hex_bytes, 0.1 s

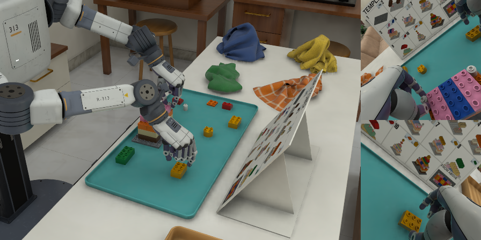R 10 747 980, 0 100 0, 92 0 -40, 30, tips 15 16 124, 15 78 125, 6 43 74, -10 40 66, -21 39 59. L -20 709 1231, 0 100 0, -92 0 39, 4, tips 16 -31 124, 16 -57 125, 6 -45 62, -10 -43 56, -22 -42 51. Camera 800, 1 53 85, 100 -2 0

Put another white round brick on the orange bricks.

800800800800800800B0480080080080080080080080080080080080080080080080A7FB816800800800FFF800800800800800800800800800800800800800800800
